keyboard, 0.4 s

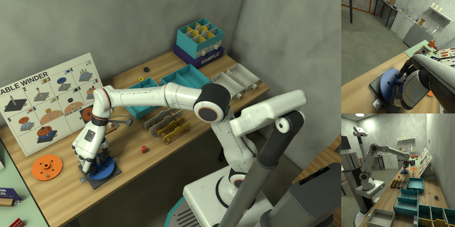R -213 1096 620, 6 100 -6, -51 -2 -86, 17, tips 24 39 155, 24 94 156, 9 62 104, -14 59 91, -31 57 83. Base. Camera 1913, 6 77 64, 100 -7 0

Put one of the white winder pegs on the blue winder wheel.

> r46 ring 0 0 1 little -1 -1 2
